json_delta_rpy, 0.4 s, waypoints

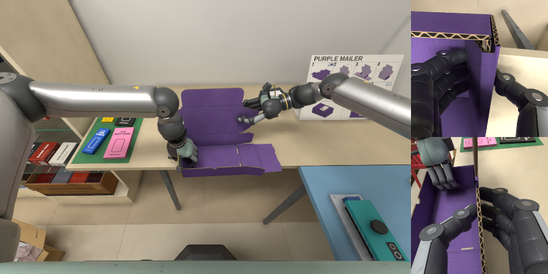R 588 -133 164, -1 90 -43, 100 1 0, 0, tips 0 -9 144, 23 6 146, 0 6 146, -23 6 146. L 484 81 28, 13 -6 -99, 0 100 -6, 22, tips 0 19 143, 23 -22 146, 0 -21 146, -23 -19 145. Base. Head 0 50. Camera 132 -1 592, 64 0 -77, 0 -100 0

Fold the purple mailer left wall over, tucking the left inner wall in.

{"right": {"position": {"x": -2.0, "y": -1.7, "z": -9.1}, "rotation": {"roll": -0.5, "pitch": 0.6, "yaw": -0.1}, "thumb": {"thumb_x": 0.0, "thumb_y": 22.7, "thumb_z": -13.1}, "index": {"index_x": 0.0, "index_y": -14.0, "index_z": -7.5}, "middle": {"middle_x": 0.0, "middle_y": -13.3, "middle_z": -6.2}, "ring": {"ring_x": 0.0, "ring_y": -10.3, "ring_z": -4.4}}, "left": {"position": {"x": -0.8, "y": 4.7, "z": -4.3}, "rotation": {"roll": 3.6, "pitch": 0.0, "yaw": 0.4}, "grip": 0.06, "thumb": {"thumb_x": 0.0, "thumb_y": -14.6, "thumb_z": -5.0}, "index": {"index_x": 0.0, "index_y": 11.6, "index_z": -3.0}, "middle": {"middle_x": 0.0, "middle_y": 9.2, "middle_z": -2.0}, "ring": {"ring_x": 0.0, "ring_y": 4.7, "ring_z": -1.1}}, "base": {"forward": -0.2, "left": 0.7, "turn_left": 0.0}}
